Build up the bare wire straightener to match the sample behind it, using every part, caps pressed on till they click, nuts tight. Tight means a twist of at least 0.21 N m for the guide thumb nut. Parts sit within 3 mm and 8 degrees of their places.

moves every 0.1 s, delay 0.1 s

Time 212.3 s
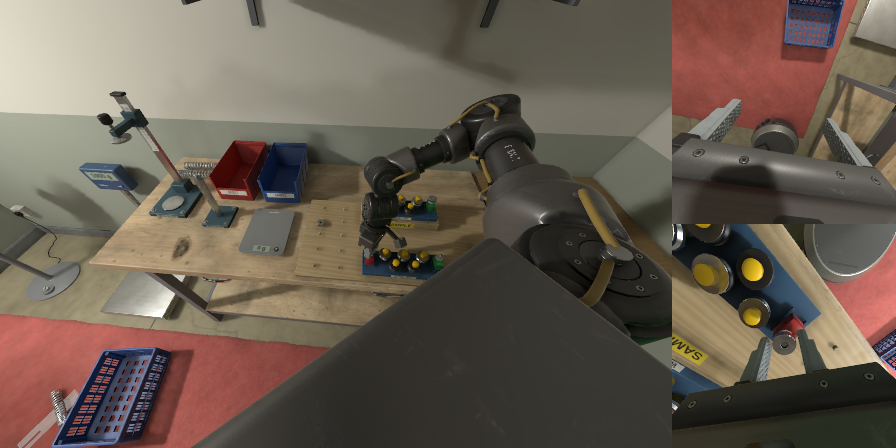C551 R528662349500600500450500414037e576565366 L283629219499600501509499600110e345543211 E468552

R499502502500438500500
R499502501500437500500
R500502501500437500500e506496497
R500502502500437499500
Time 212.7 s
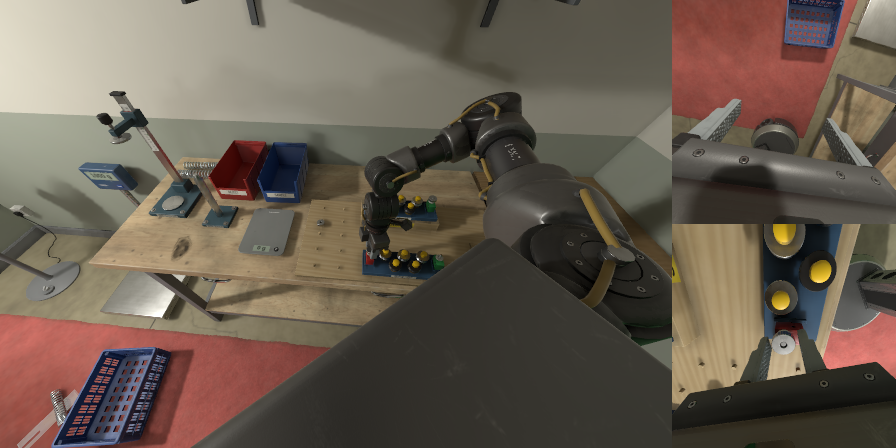C551 R527662349499600500530500405037e576565366 L283629219499600501509499600110e345543211 E468552

R500502502500437500500
R499503502500437500500e507496498
R500502502500437500500
R499502502500438500500
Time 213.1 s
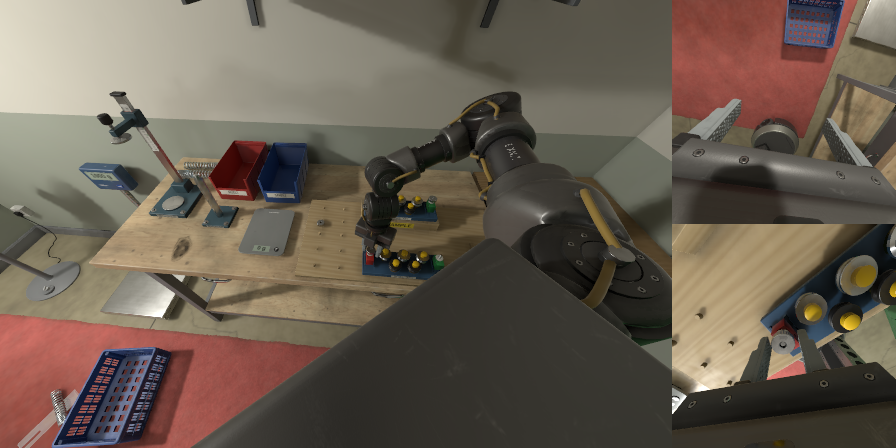C551 R527663349500600500595500469037e576564366 L283629219499600501509499600110e345543211 E468552

R500502501500438500500e506494498
R500502501500438500500
R500502501500437500500
R499502502500437500500
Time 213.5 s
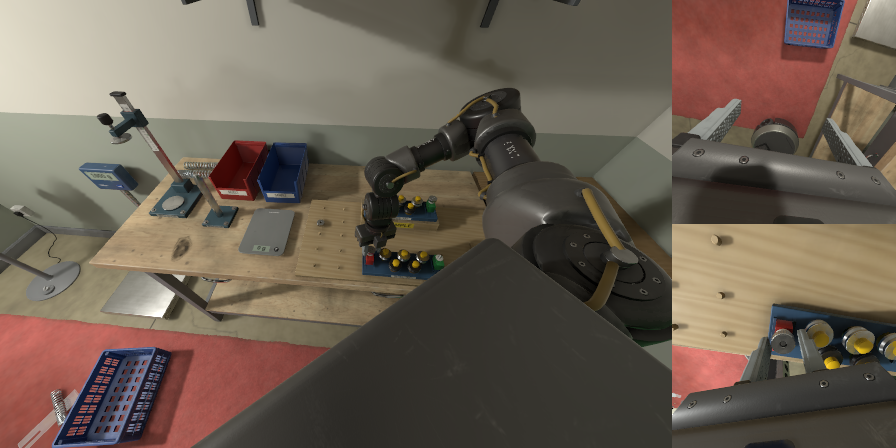C551 R528662349500600500587500549037e575563367 L283629219499600501509499600110e345543211 E468552

R499502502500438500500e505495498
R499502502500438500500
R500502502500437500500
R500502501500437500500
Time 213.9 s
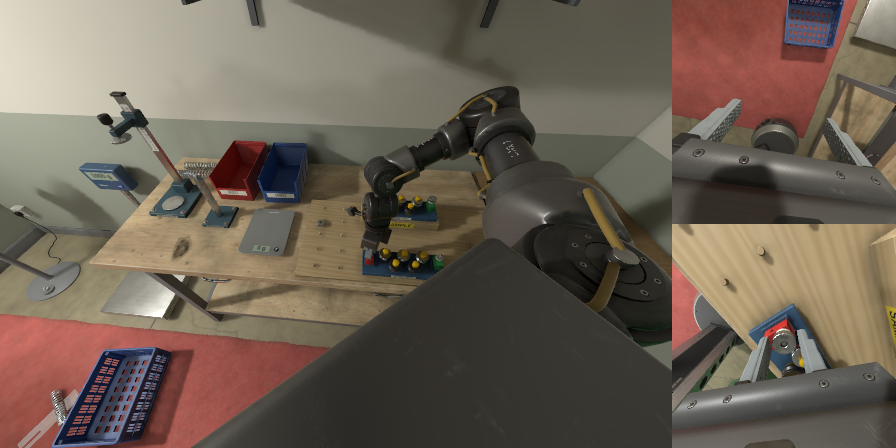C551 R527663349500600500532500595037e574562367 L283629219499600501509499600110e345543211 E468552

R500502501500437500500e507493499
R500502501500438500500
R499502502500438500500
R499502502500437500500
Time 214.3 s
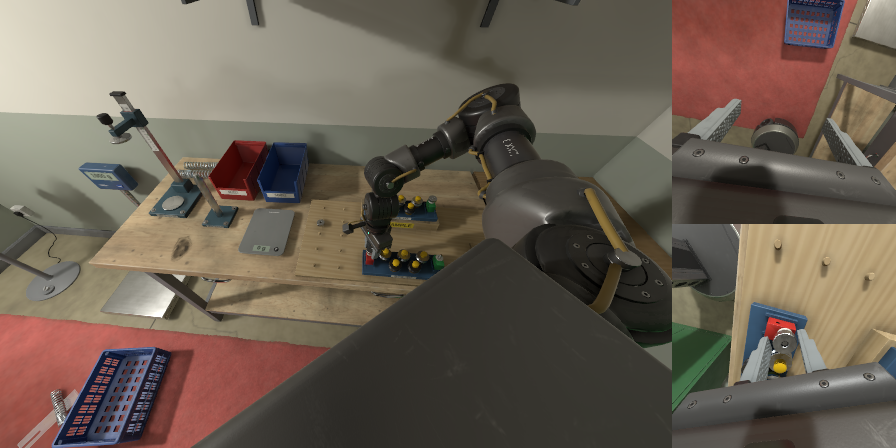C551 R528662349500600500443500582037e574561367 L283629219499600501509499600110e345543211 E468552

R499502502500437500500
R500502502500441500481e507494498
R500502502500461500500
R500502502500488499500
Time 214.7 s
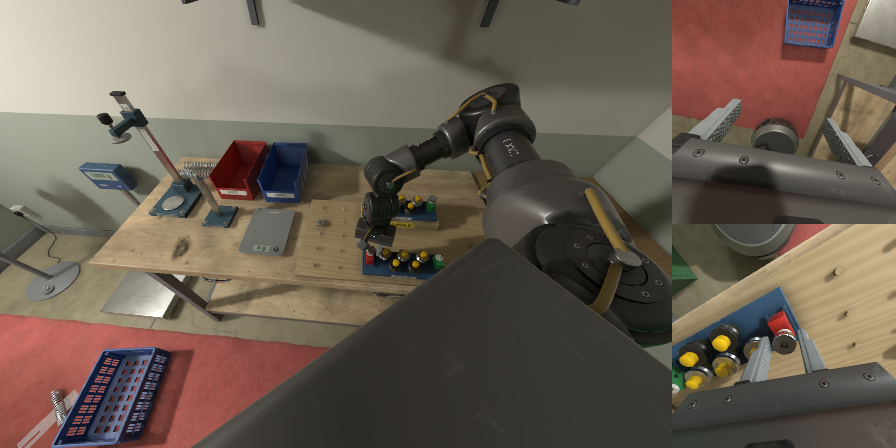C551 R528662349500600500403500524037e574561367 L283629219499600501509499600110e345543211 E468552

R500503501500520499500
R500503501500544500500
R500503501500558500500
R500503501499563500500e509499497
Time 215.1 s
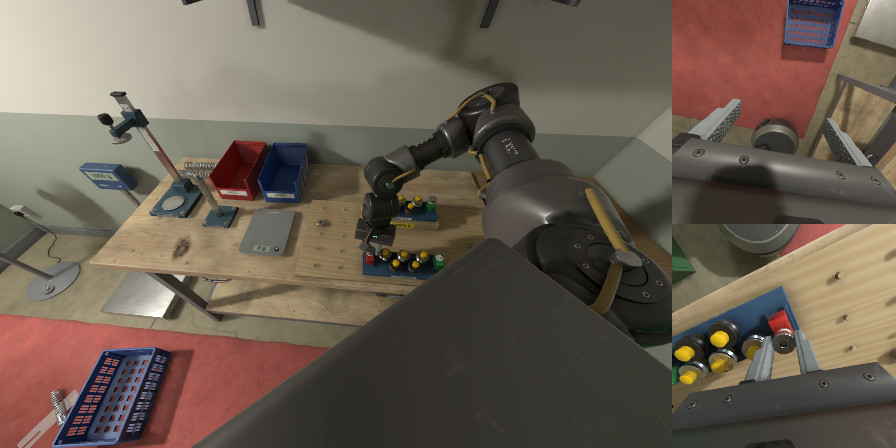C551 R528663349500600500406500535029e574561367 L283629219499600501509499600110e345543211 E468552

R500503501499563500500
R500503501500563500500
R500503501500562500500e509498498
R500503501499562500500
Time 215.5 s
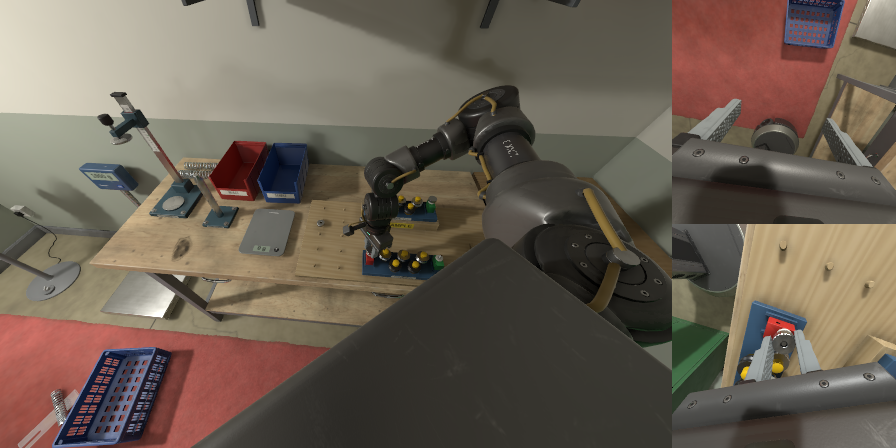C551 R528663349500600500473500596029e575562367 L283629219499600501509499600110e345543211 E468552

R500503501499563500500
R500503501499563500500
R500503501499563500500
R500503501499562500500e509499497
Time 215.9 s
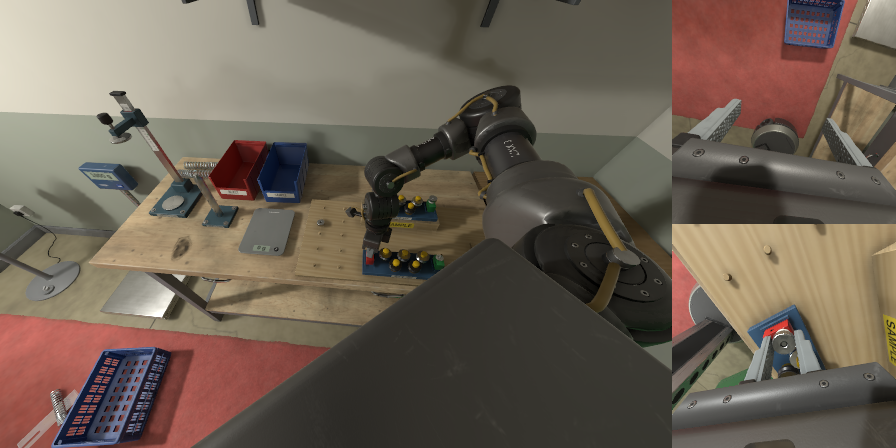C551 R528662349500600500544500590029e575563367 L283629219499600501509499600110e345543211 E468552

R500503501499563500500
R500503501499563500500
R500503501499563500500
R500503501499563500500e509499497
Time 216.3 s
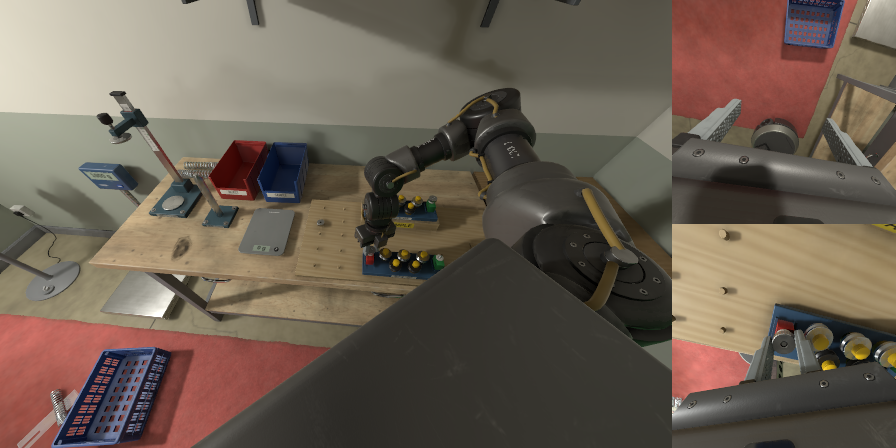C551 R528662349500600500598500518029e576564366 L283629219499600501509499600110e345543211 E468552

R500503501500563500500
R500503501500563500500
R500503501500563500500e510498498
R500503501499562500500
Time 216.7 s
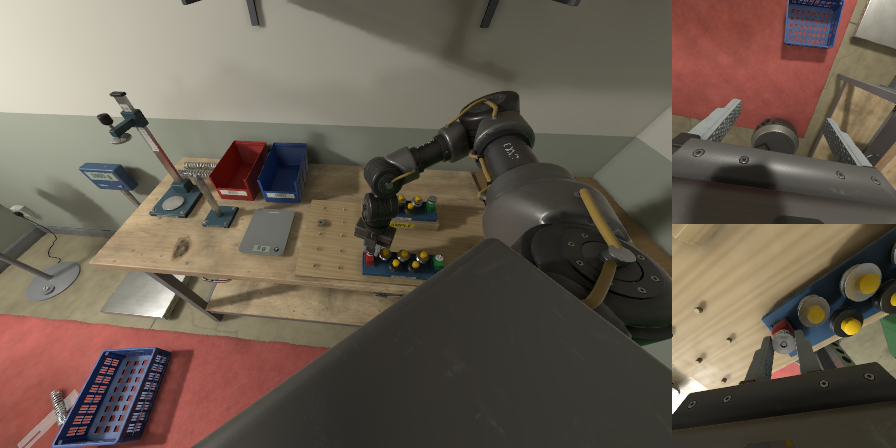C551 R527663349500600501585500447029e576565366 L283629219499600501509499600110e345543211 E468552

R500503501500562500500
R500503501500562500500
R500503501500563500500e510498498
R500503501500563500500
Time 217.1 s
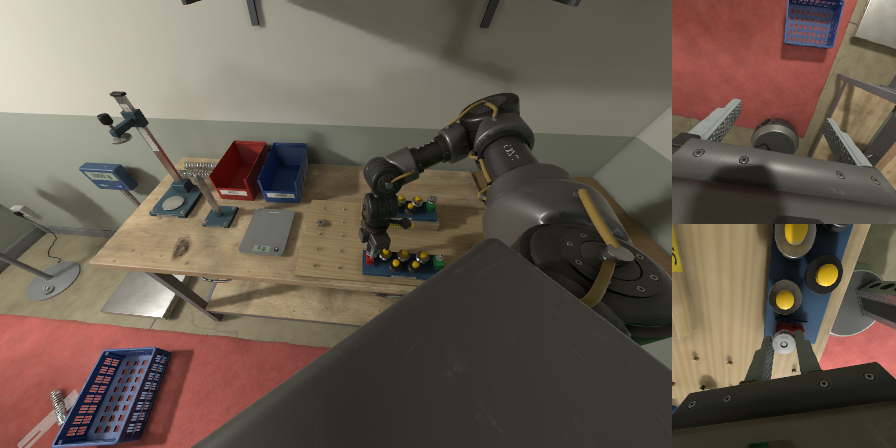C551 R527663349500600500508500400029e576565366 L283629219499600501509499600110e345543211 E468552

R500503501500563500500
R500503501500562500500
R500503501500562500500e509500497
R500503501500559500500
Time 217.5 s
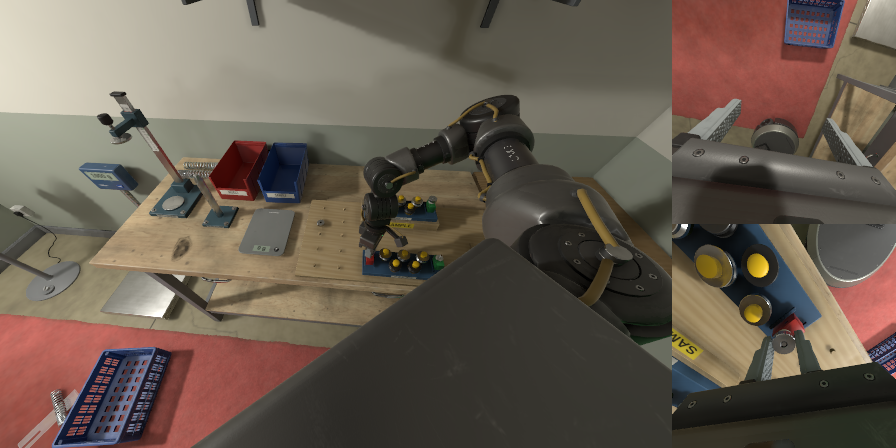C551 R527663349500600500439500421029e576566366 L283629219499600501509499600110e345543211 E468552

R500503501500539500500
R500503501500517500500
hold
hold
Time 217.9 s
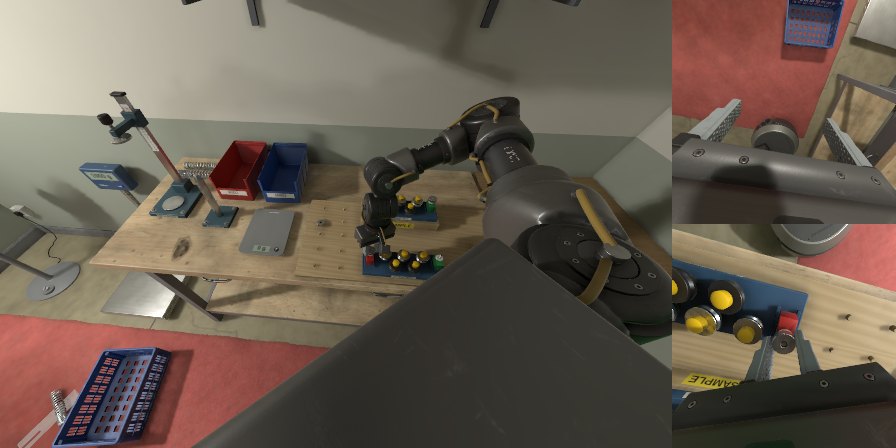C551 R528663349500600500406500465029e576567366 L283629219499600501509499600110e345543211 E468552

R499502502500500500500
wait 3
R500502501500476500510
R500503501500453500508
R500503501500439500500
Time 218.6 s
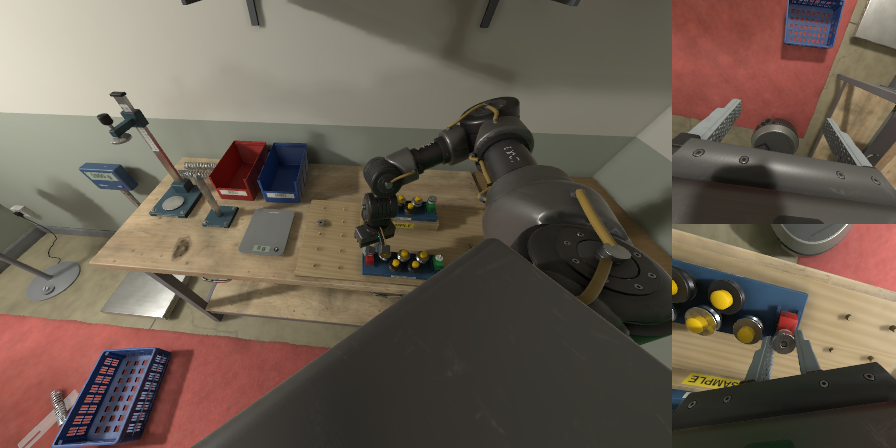C551 R527663349500600500409500458034e576567366 L283629219499600501509499600110e345543211 E468552

R500502502500438500500e508494498
R500502502500437500500
R499502502500437500500
R500502501500438499500
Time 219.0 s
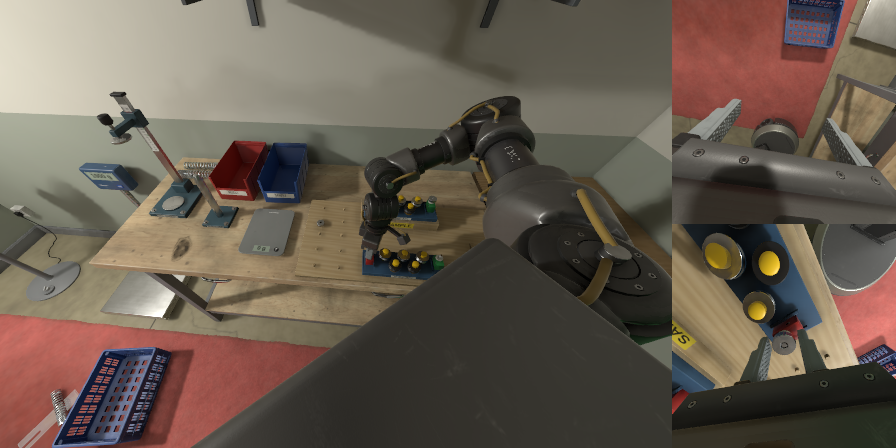C551 R528663349500600500479500402037e577566366 L283629219499600501509499600110e345543211 E468552

R500502502500437499500e505494499
R500502502500438500500
R499502502500438500500
R499502501500438500500
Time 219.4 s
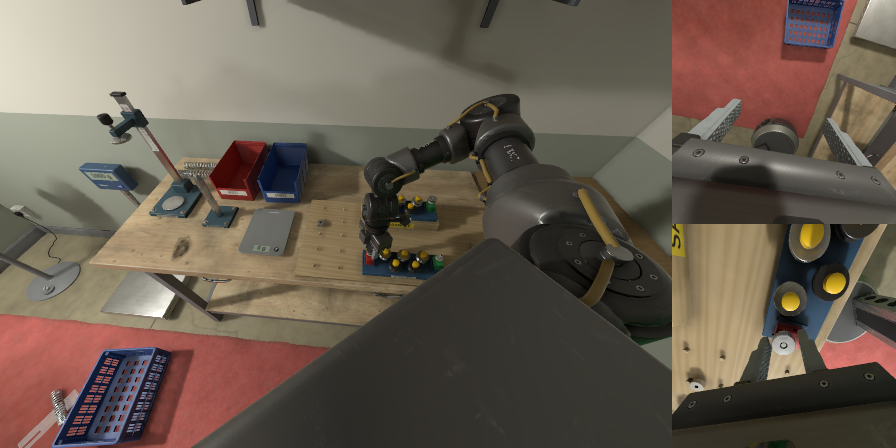C551 R528663349500600500550500413037e576565366 L283629219499600501509499600110e345543211 E468552

R499502501500438500500e506493499
R500502502500438500500
R500502502500437500500
R500502501500437500500
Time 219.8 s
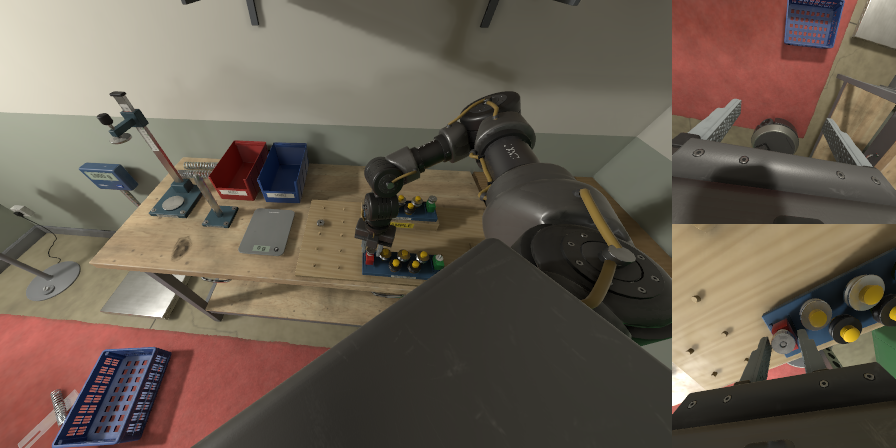C551 R527663349500600500599500489037e576564366 L283629219499600501509499600110e345543211 E468552

R500503501500437500500e506495498
R500502502500438500500
R499502502500438500500
R499502502500437500500
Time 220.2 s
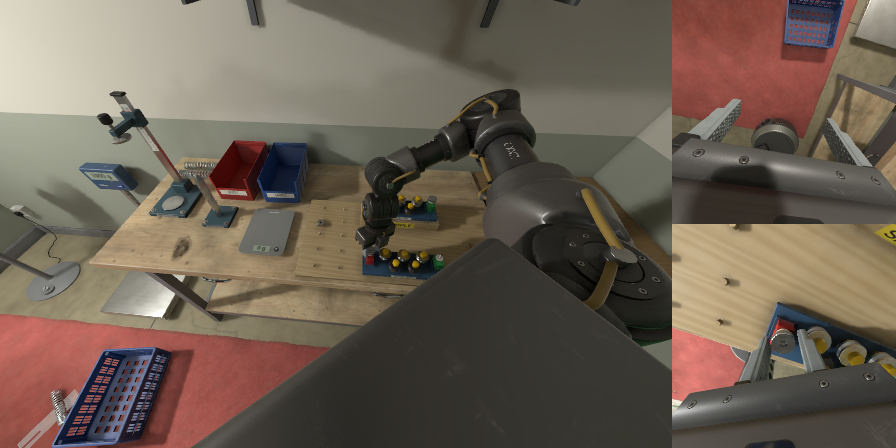C551 R528663349500600500575500566037e575564367 L283629219499600501509499600110e345543211 E468552

R499502502500437500500
R500502502500438500500e506494498
R500502501500438500500
R499502501500438500500
